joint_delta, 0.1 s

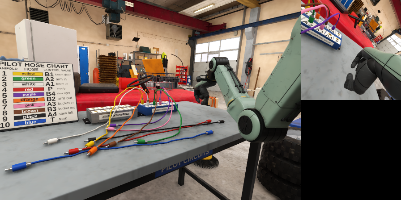R joints 39 20 111 -2 -87 -10, 552 -379 933, 1 -18 -98, 84 -53 10, 12, tips 23 35 129, 23 78 131, 8 53 89, -13 48 79. Torso joints 610. Camera 133 435 1100, 71 -68 -18, -69 -73 4

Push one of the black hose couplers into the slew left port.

R507441570435502390499t500500500i500499500m500500500r500500500
